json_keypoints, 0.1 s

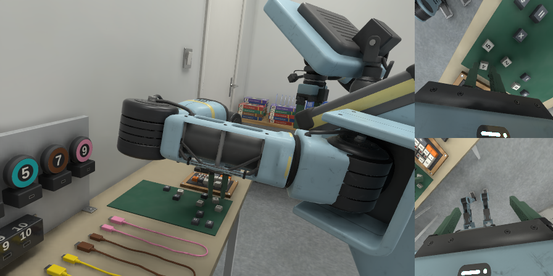R 330 -156 233, 0 0 -100, 0 -100 0, 110. L 432 127 28, 0 0 -100, 65 76 0, 25. Base. Camera -35 717 398, 64 -72 -27, -73 -68 10
{"right": {"points": [330.4, -155.7, 353.0, 330.4, -90.7, 233.0, 330.4, -220.7, 233.0]}, "left": {"points": [432.1, 126.9, 148.2, 446.9, 143.7, 28.2, 417.7, 109.5, 28.2]}, "base": [0.0, 0.0, 0.000]}

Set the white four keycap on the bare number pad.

{"right": {"points": [330.5, -155.7, 352.9, 330.6, -90.6, 233.0, 330.5, -220.6, 232.9]}, "left": {"points": [432.1, 126.9, 139.5, 447.0, 143.6, 19.5, 417.7, 109.4, 19.6]}}
